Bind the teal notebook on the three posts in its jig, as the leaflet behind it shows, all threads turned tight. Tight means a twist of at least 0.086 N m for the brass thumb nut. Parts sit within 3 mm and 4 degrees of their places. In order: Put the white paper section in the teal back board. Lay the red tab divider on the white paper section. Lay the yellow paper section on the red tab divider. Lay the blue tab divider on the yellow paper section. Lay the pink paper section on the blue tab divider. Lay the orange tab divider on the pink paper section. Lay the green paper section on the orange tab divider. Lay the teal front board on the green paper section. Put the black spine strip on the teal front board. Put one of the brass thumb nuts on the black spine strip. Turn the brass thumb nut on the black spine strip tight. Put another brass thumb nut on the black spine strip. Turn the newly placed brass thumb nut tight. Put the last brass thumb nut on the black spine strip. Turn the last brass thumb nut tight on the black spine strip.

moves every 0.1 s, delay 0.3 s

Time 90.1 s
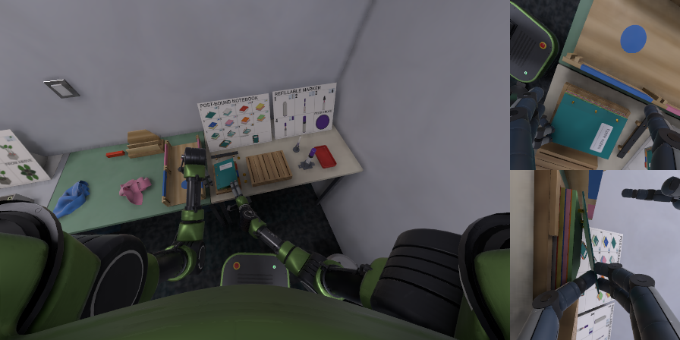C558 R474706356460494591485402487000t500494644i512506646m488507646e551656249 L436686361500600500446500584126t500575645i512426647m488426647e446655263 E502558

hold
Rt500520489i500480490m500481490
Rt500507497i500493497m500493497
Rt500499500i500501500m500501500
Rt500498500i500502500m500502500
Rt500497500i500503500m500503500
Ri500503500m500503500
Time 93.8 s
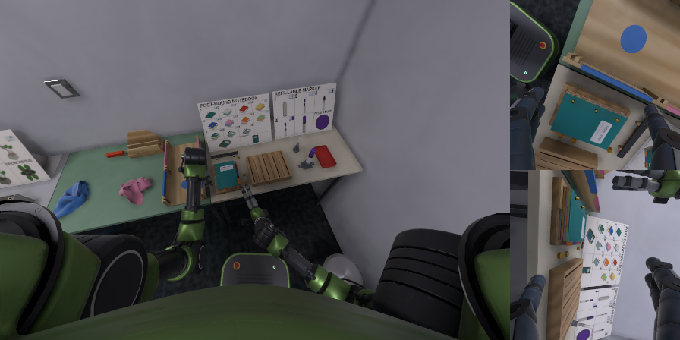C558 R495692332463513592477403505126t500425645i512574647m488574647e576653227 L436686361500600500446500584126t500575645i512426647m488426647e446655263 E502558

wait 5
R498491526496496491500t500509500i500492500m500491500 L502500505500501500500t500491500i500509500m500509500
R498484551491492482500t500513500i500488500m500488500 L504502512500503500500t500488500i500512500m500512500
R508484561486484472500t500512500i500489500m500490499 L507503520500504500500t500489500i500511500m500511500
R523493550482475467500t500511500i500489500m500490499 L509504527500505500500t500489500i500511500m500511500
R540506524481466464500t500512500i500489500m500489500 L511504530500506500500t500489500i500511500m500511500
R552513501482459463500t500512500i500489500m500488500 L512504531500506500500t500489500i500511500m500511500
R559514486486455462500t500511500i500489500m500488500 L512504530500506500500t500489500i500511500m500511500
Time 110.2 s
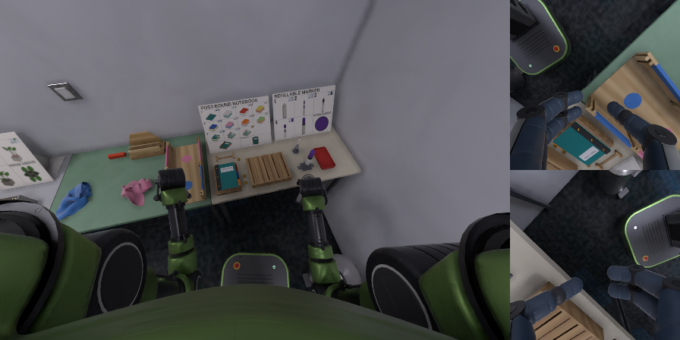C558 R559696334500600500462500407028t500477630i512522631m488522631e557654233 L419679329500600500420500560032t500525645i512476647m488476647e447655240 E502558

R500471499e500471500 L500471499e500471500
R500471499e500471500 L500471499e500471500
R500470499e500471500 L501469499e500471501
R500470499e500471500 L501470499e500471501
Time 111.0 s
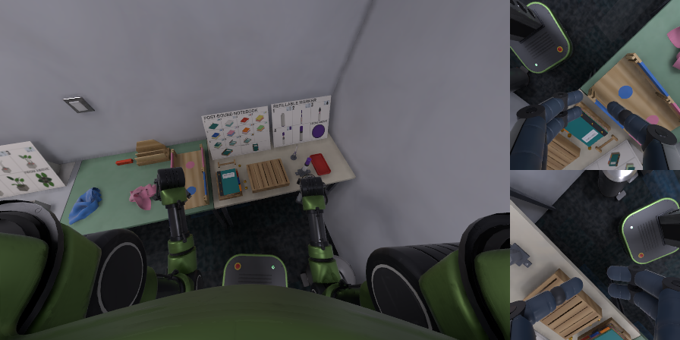C558 R559695334500600500462500407028t500477630i512522631m488522631e557654233 L419678329500600500420500560032t500525645i512476647m488476647e447655240 E502558

R501475499e500471499 L500475499e500471499
R501480499e500474499 L500480499e501474497
hold
R500494499
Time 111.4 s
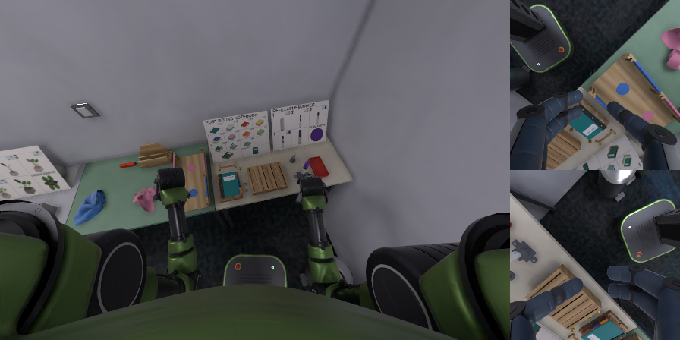C558 R559695334500600500462500407028t500477630i512522631m488522631e557654233 L419678329500600500420500560032t500525645i512476647m488476647e447655240 E502558

hold
L500498499
hold
hold
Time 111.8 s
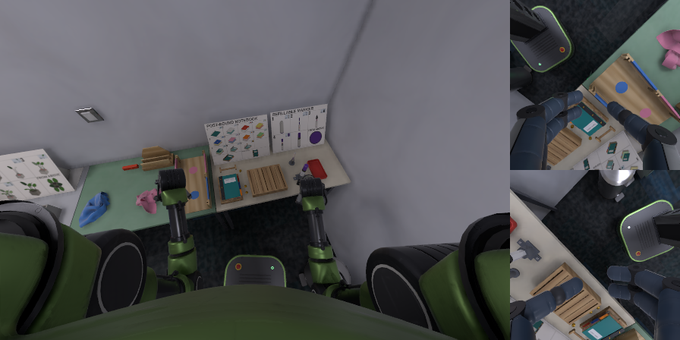C558 R559697334500600500462500407028t500477630i512522631m488522631e557655233 L419680329500600500420500560032t500525645i512476647m488476647e447656240 E502558

hold
B501502501
B505508504
B511517509
B517528515
B523538520
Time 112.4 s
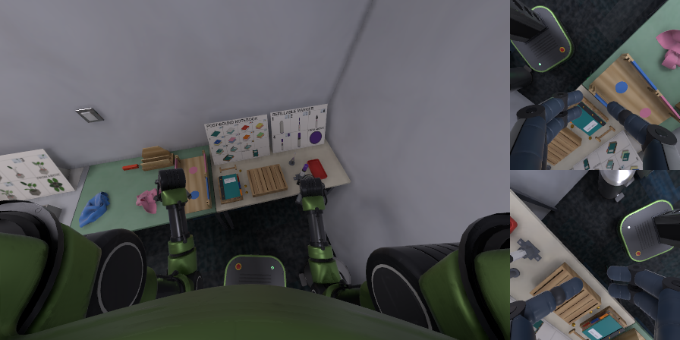C558 R559697334500600500462500407028t500477630i512522631m488522631e556656233 L419679329500600500420500560032t500525645i512476647m488476647e446656240 E502558

B527546524
B531552527
B533557530
B535560532
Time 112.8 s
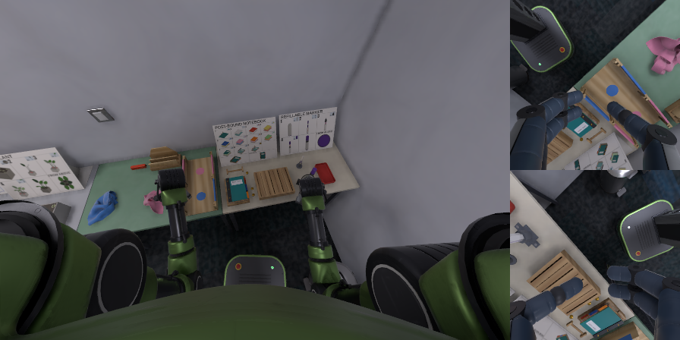C558 R558697335500600500462500407028t500477630i512522631m488522631e552656236 L418679330500600501420499560032t500525645i512476647m488476647e443656242 E501558

B536561532
B535560532
B534557530
B531553528
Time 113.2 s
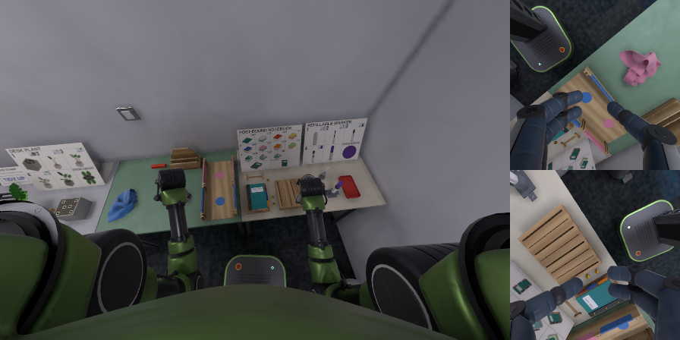C558 R559697334500600500462500407028t500477630i512522631m488522631e554655235 L419680329500600500420500560032t500525645i512476647m488476647e444656241 E502558

B528546524
B523539521
B518529516
B512520511
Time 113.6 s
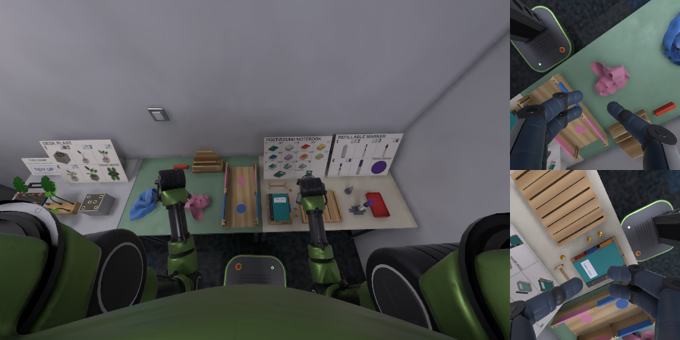C559 R560697334500600500462500407028t500477630i512522631m488522631e556655233 L419680329500600500420500560032t500525645i512476647m488476647e446656239 E502558

B506509505
hold
hold
hold
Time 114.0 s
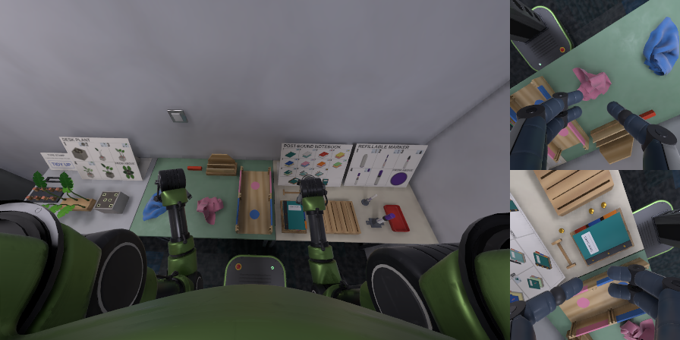C559 R560697333501600500462500407028t500477630i512522631m488522631e558655231 L420680328500600500420500560032t500525645i512476647m488476647e449656238 E502558

hold
hold
hold
hold
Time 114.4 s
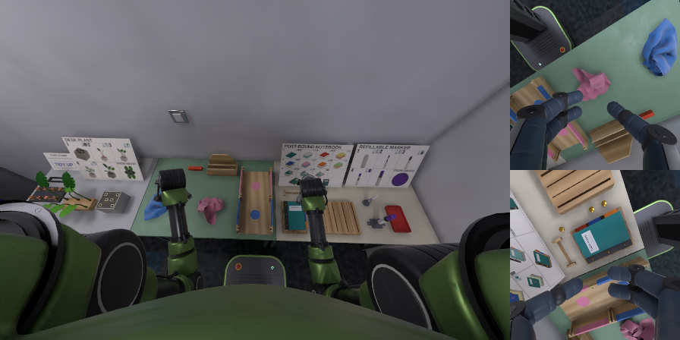C558 R559697334500600500462500407028t500477630i512522631m488522631e556656233 L418679329500600500420500560032t500525645i512476647m488476647e446656240 E502558

hold
hold
hold
hold
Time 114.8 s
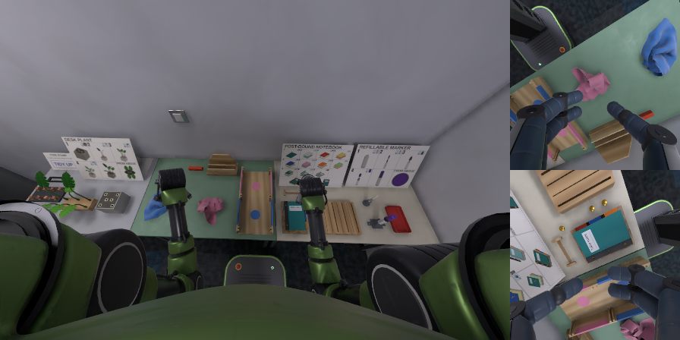C558 R560697334500600500462500407028t500477630i512522631m488522631e557655232 L419680329500600500420500560032t500525645i512476647m488476647e448656239 E502558

hold
E499500
E486497
E459492
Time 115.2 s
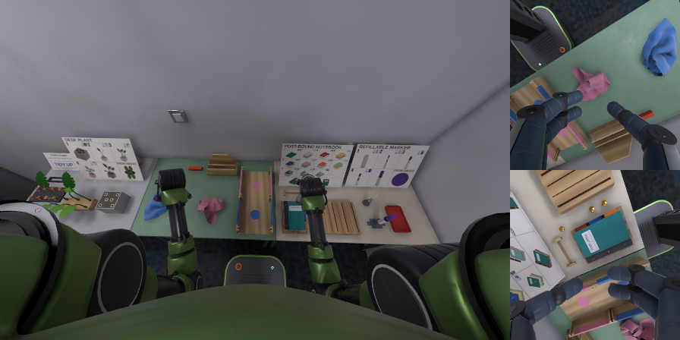C558 R559697334500600500462500407028t500477630i512522631m488522631e557656233 L419679329500600500420500560032t500525645i512476647m488476647e447656240 E502558

E425484
E395478
E380475
E384476
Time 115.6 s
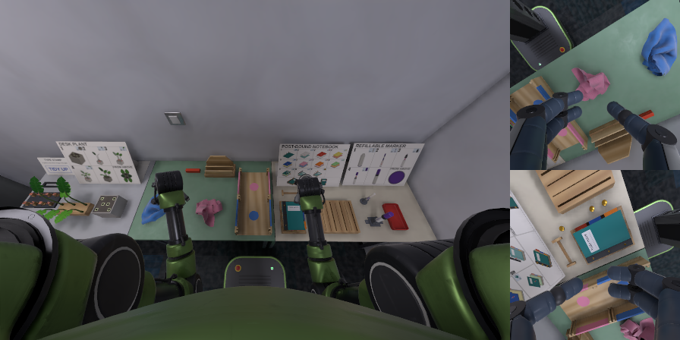C557 R551697338500600500470500405028t500477630i512522631m488522631e557656237 L411680322500600500416500554032t500525645i512476647m488476647e447656235 E497557

E406481
E441488
hold
hold
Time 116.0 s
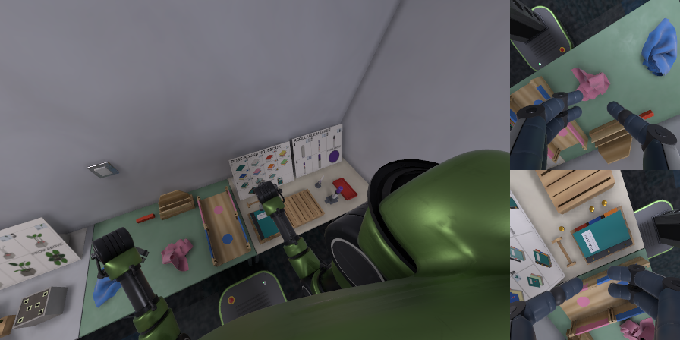C552 R498699348500600500516500401028t500477630i512522631m488522631e549657260 L381682270500600500400500510032t500525645i512476647m488476647e452658209 E470552

hold
hold
hold
hold
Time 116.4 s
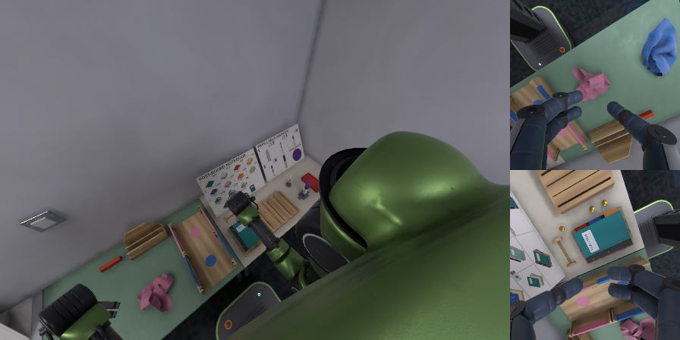C550 R481699346500600500531500405028t500477630i512522631m488522631e544658267 L377682252500600500400500495032t500525645i512476647m488476647e456658202 E461550

R506505499500522500500
R510512499500544500500
R514517499500562500500
R515519500500569500500
R515519501501571500500
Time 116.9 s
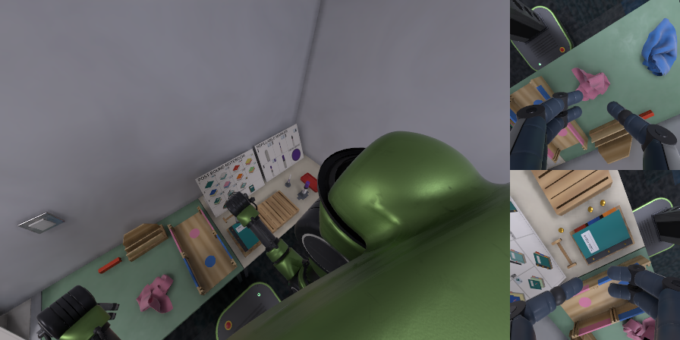C550 R482701346500600500514500401028t500477630i512522631m488522631e544658268 L377682252500600500400500495032t500525645i512476647m488476647e456658202 E461550

R515518501501572500500
R515517500504573504500
R516517499507573509500
R517517498511572515500
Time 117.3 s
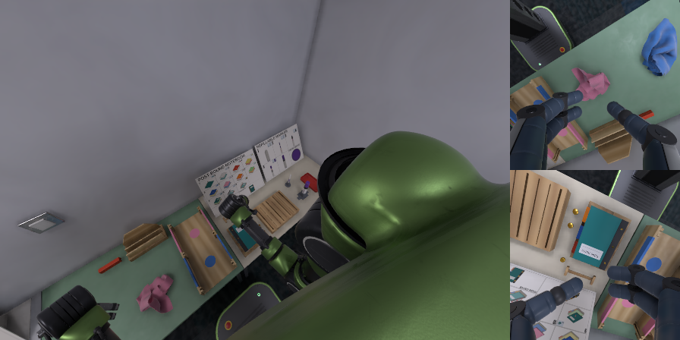C550 R486707346499600500443499418028t500477630i512522631m488522631e539659272 L377682252500600500400500495032t500525645i512476647m488476647e456658202 E461550

R517517498513571520500
R517518498511571523500
R517518498508570525500
R516517499503569526500
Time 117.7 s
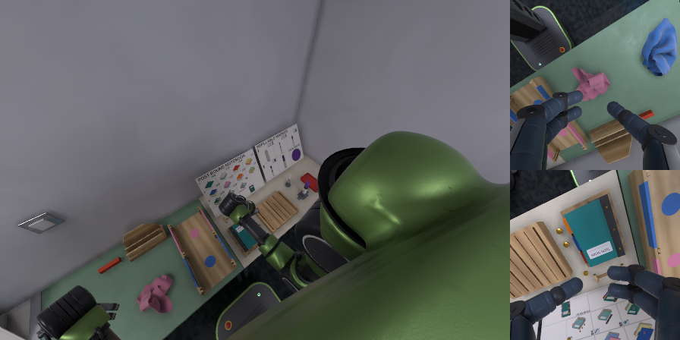C550 R491712346490598514402492482028t500477630i512522631m488522631e539659272 L377682251500600500400500495032t500525645i512476647m488476647e456658201 E461550

R516517499499568526500
R515517500492568523500
R515517500486568520500
R514517501480568516500
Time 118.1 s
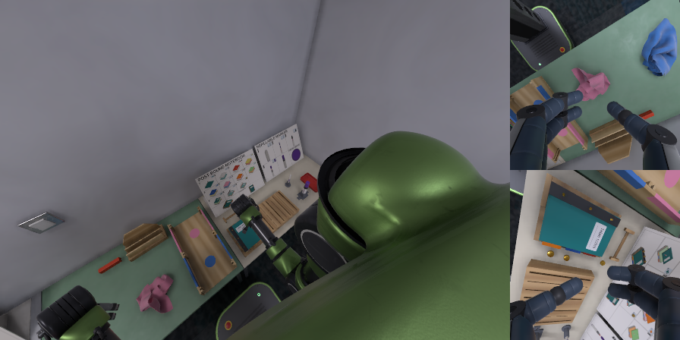C550 R495718346480593532422465552028t500477630i512522631m488522631e542658267 L376682252500600500400500495032t500525645i512476647m488476647e456658202 E461550

R514517501476569512500
R514516501474569507500
R514517501472570503500
R514517501474571500500
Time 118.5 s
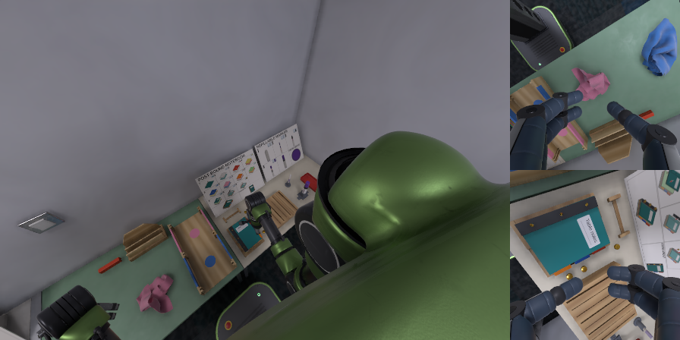C550 R499724346486595529486469594028t500477630i512522631m488522631e540658268 L376682252500600500400500495032t500525645i512476647m488476647e456658202 E461550

R514517501477571499500
R514517500484572500500
R514516499492572501500
R514517498497572501500
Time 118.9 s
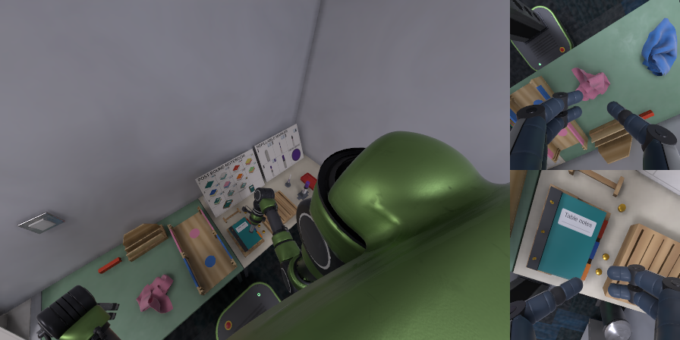C550 R504730346498600507558495581028t500477630i512522631m488522631e537659274 L377682251500600500400500495032t500525645i512476647m488476647e456658201 E461550

R515517498499572500500
R515518499500572500500
R516520499501572500500
R518525499501572500500
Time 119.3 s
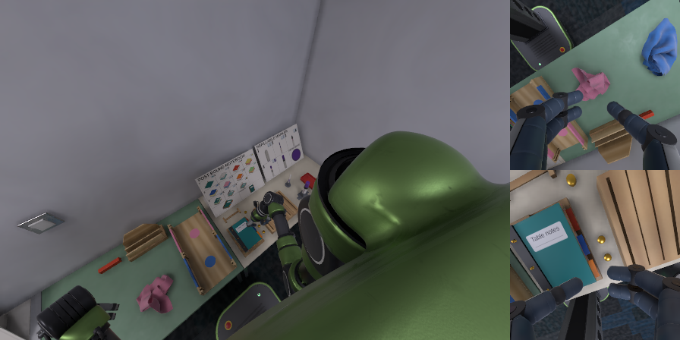C550 R508735346500600499599500517028t500477630i512522631m488522631e538658267 L377682251500600500400500495032t500525645i512476647m488476647e456658201 E461550

R518530499502568499500
R514533499502550499500
R509532500
R505523500
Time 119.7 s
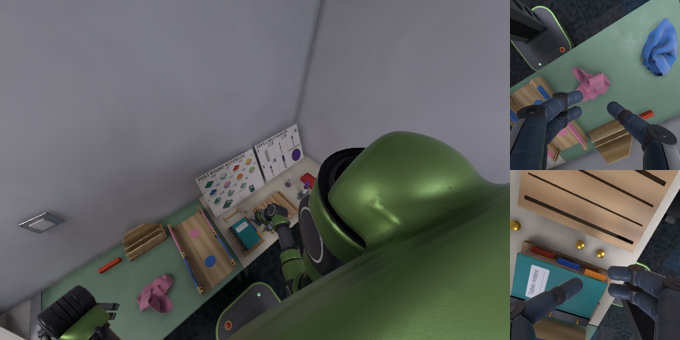C550 R514743346500600498581499442028t500477630i512522631m488522631e539657257 L376682252500600500400500495032t500525645i512476647m488476647e456658202 E461550

R503514500502503500500
hold
hold
hold
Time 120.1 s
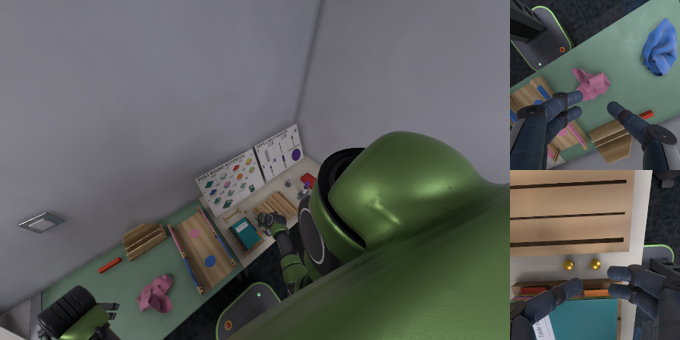C550 R516751346500600499565500424028t500477630i512522631m488522631e539657257 L376682252500600500400500495032t500525645i512476647m488476647e456658202 E461550

hold
R500510499500500499500t500501499i500499499
R499520500t500504498i500497499m500498499
R499527500t500501500i500499500m500499500
R500528500t500502499i500498499m500498499
